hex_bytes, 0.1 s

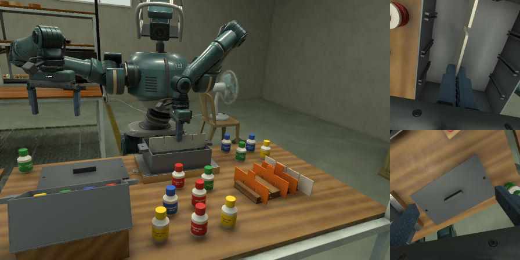R -407 218 758, -1 100 0, -100 -1 -9, 110. L -43 354 947, 0 100 0, -37 0 93, 2. Base. Camera 492, 2 32 95, 100 -6 0

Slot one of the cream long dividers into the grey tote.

80080080080080080000080080385F800800800FFF800800800
